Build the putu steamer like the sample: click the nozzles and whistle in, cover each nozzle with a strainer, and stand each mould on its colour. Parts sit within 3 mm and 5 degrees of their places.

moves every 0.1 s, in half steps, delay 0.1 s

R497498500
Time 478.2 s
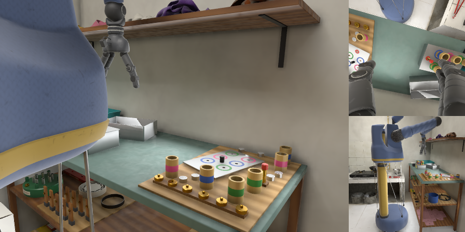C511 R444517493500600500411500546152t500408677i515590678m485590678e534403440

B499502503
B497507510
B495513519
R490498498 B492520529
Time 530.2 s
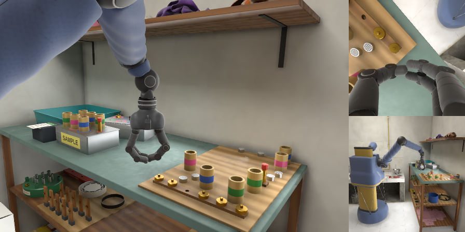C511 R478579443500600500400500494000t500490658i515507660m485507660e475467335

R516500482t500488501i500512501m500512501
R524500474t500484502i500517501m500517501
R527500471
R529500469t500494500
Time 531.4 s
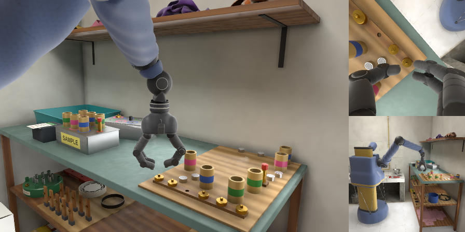C511 R488580433500600500400500494027t500475658i515524660m485524660e474467326

hold
R499496499
R500496497
hold
R499498499
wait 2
R496506501
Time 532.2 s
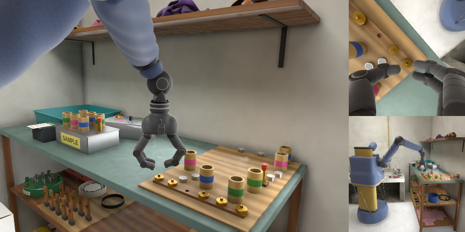C511 R489580433500600500400500494027t500475658i515524660m485524660e474467326

R496520504
R497532503
R499536501
R497528500
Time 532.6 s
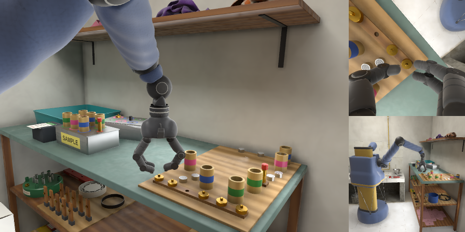C511 R488584433500600500400500494027t500475658i515524660m485524660e475469327

R497516500
hold
R499500499
Rt500503500i500498500m500498500
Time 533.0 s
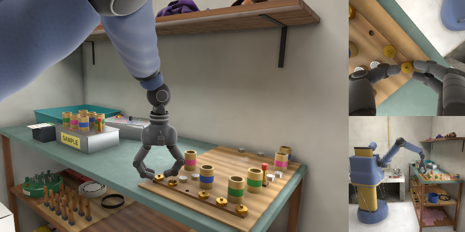C511 R488589433500600500400500494027t500475658i515524660m485524660e477471328

Rt500506500i500495500m500495500
R497498500t500506500m500495500
Rt500501500i500495500m500495500
Rt500497500i500498500m500498500
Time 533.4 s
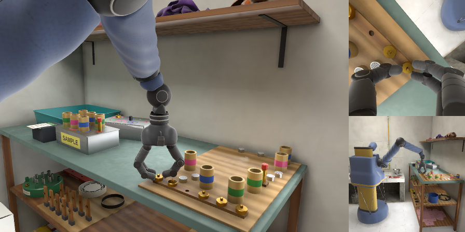C511 R488589433500600500400500494019t500479659i515520660m485520660e477471328

Rt500502498i500497498m500497498
Rt500509495i500493496m500493496
Rt500516492i500488494m500488494
Rm500487494
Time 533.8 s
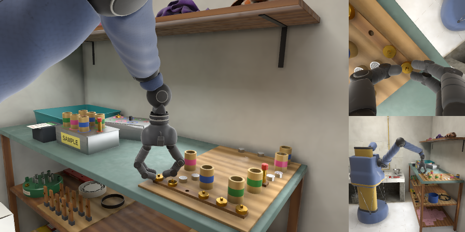C511 R488589433500600500400500494018t500478658i515519660m485519660e477471328

Ri500487494
Rt500516491
hold
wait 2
R497480500
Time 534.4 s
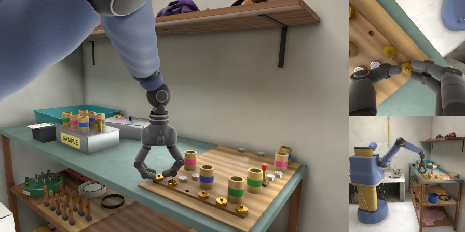C511 R488589433500600500400500494018t500478659i515519660m485519660e477471328

R494462503
R477450519
R454452539
R437458561
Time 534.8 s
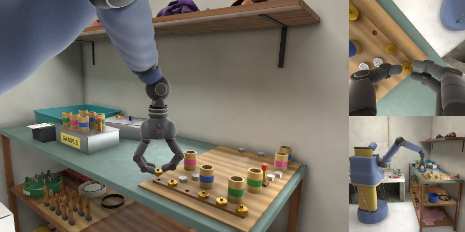C511 R487583435500600500400500494018t500478659i515519660m485519660e475468328

R428464575
R428468587501500499500
R431468589
R435468591
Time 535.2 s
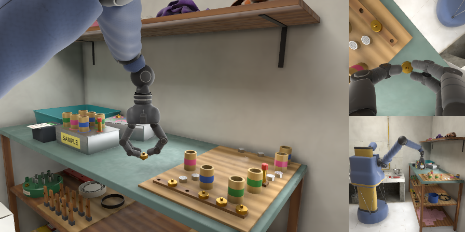C511 R473575450501600500400501494018t500478659i515519660m485519660e473465342

R439468592
R441468594
R442466595
R446468597
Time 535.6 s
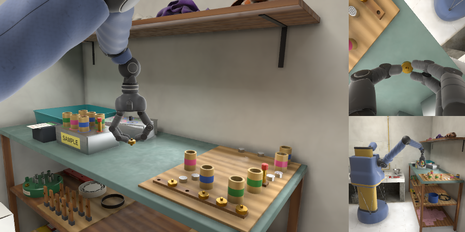C511 R460569470501600500400501494018t500478659i515519660m485519660e470463361

R449466597501500499500
R452468594
R452468591
R455468591e443488588
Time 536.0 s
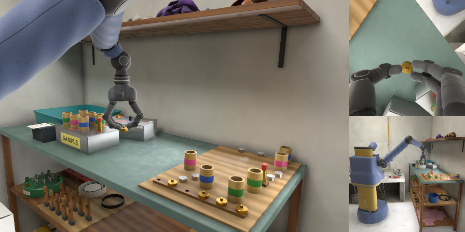C511 R449562491502600499400502494018t500478659i515519660m485519660e461461382

R456466593
R456466593
R457468594
R459472593501500499500
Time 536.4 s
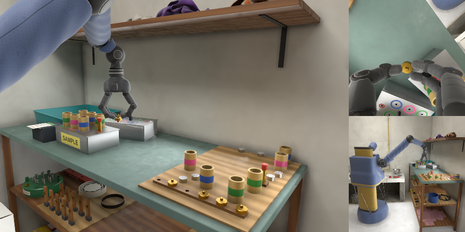C511 R439556512502600499400502494018t500478659i515519660m485519660e446457401

R460474591503500497500
R460484591
R463498591e419518586
R465510593e417526589
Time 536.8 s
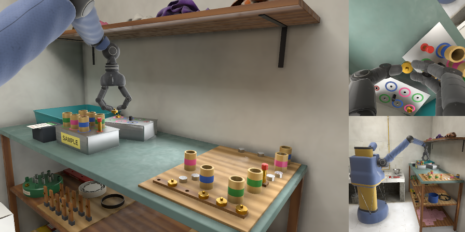C511 R430552532503600499400503494018t500478659i515519660m485519660e428457419

R463516591e419538589
R465522590
R466528589
R467532587504500499500e421560582
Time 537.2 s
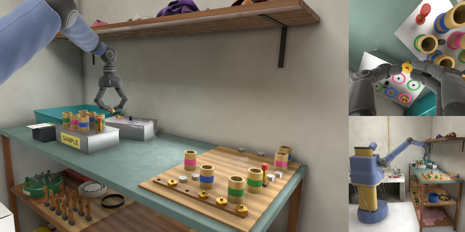C511 R422556553503600499400503494018t500478659i515519660m485519660e410463438

R468532584e421564579
R468530582e425572575
R475526566e444568563
R485518545e464558546
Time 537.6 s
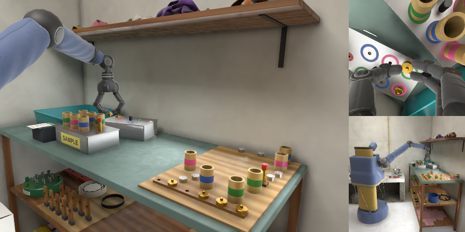C511 R415564572503600499400503494018t500478659i515519660m485519660e392475454

R494504520t500517490e484534527
R499496504503500500500
hold
hold
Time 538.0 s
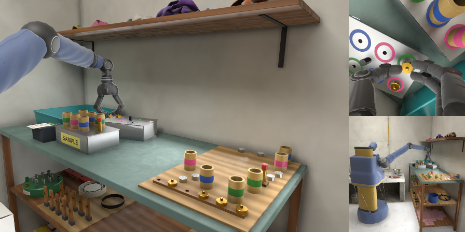C511 R413567579504600500400504494018t500478659i515519660m485519660e387481459

hold
hold
R501494496
R503494494
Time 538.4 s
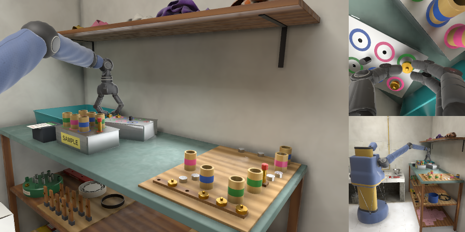C511 R413567579504600500400504494018t500478659i515519660m485519661e388481459

R503494494
hold
R499496496
hold
hold
